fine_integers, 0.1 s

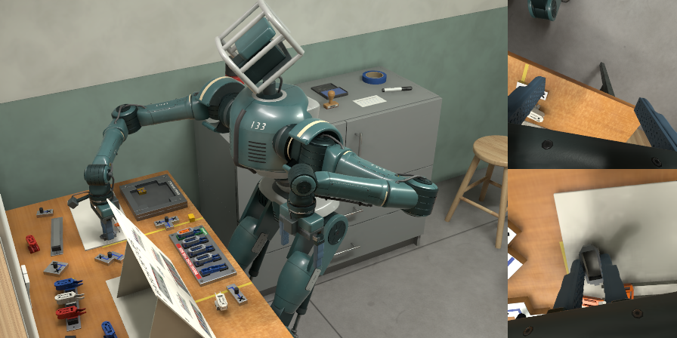R 507 -206 821, 0 1 -100, -11 -99 -1, 21. L 255 390 977, 0 0 -100, 0 100 0, 110. Base. Camera 1107 1306 1942, -53 -68 -50, -78 62 -2
50747,-20573,82084,-31258,1663,12,2137,25514,38953,97716,-6,31415,-1,11000,0,0,0

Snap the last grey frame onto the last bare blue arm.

50703,-20549,83034,-31259,1660,-2,1337,25515,38953,97716,-5,31415,-1,11000,1,-1,0
